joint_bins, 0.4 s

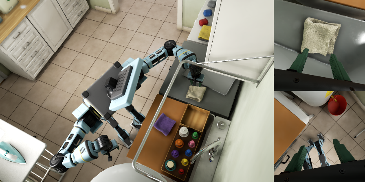R joints 152 69 -96 135 -65 98 -94, 341 -281 166, 1 0 -100, -31 -95 -1, 66. L joints 132 83 -87 104 92 -100 -52, 447 501 126, 8 3 -100, -95 -29 -9, 53. Torso joints 361. Base. Camera 862 -259 1596, -43 25 -87, 72 68 -16

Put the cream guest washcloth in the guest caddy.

127 128 129 128 128 128 128 153 134 113 106 104 133 132 120 117 128 128 128 128
